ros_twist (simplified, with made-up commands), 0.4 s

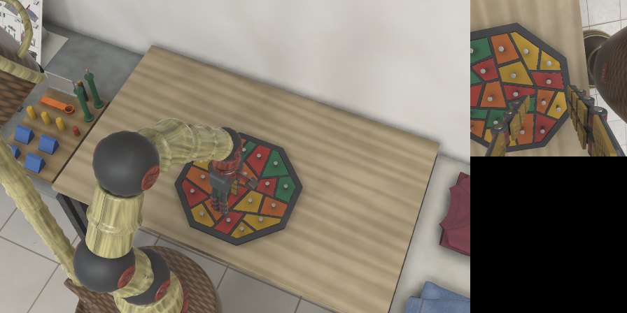R 374 18 166, 1 0 -100, -100 -7 -1, 60. Base. Camera -194 -434 1550, 42 32 -85, 59 -81 -1

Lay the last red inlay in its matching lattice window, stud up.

twist: {linear: {x: 0.002, y: 0.000, z: 0.063}, angular: {x: 0.00, y: 0.00, z: 0.00}}
gripper: {position: 0.090}
cmd_vel: {linear: {x: 0.000, y: 0.000}, angular: {z: 0.000}}
